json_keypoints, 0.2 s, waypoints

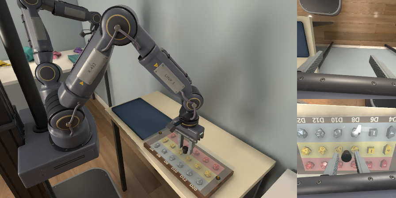R 422 -424 844, 0 0 -100, -17 99 0, 36. L 371 329 1039, 0 0 -100, 0 100 0, 110. Base. Camera 32 -793 1363, 46 74 -49, 84 -53 -2
{"right": {"points": [422.7, -423.9, 963.8, 427.0, -451.5, 843.8, 417.5, -396.2, 843.9]}, "left": {"points": [371.4, 328.9, 1158.6, 371.2, 394.0, 1038.7, 371.2, 264.0, 1038.5]}, "base": [0.0, 0.0, 0.000]}

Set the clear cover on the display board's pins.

{"right": {"points": [414.1, -418.4, 1023.8, 420.6, -458.0, 903.9, 407.0, -379.0, 903.8]}, "left": {"points": [370.7, 329.5, 1158.0, 370.6, 394.6, 1038.0, 370.6, 264.6, 1037.9]}, "base": [0.0, 0.1, 0.000]}
